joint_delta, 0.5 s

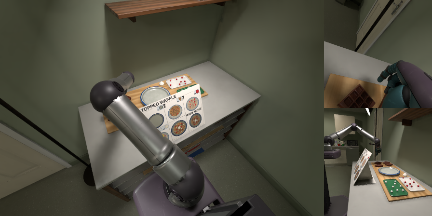R joints -23 58 -42 75 -94 -70 70, 657 118 160, 3 7 -100, 41 91 8, 41, tips 15 8 125, 15 85 125, 7 43 74, -10 40 66, -21 39 59. Torso joints 744. Base. Camera 11 117 806, 56 -32 -76, -49 -87 0

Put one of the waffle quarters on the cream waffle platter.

R532604549447541522418499t500500500i500500500m500500500r500500500l500500500 B500500500
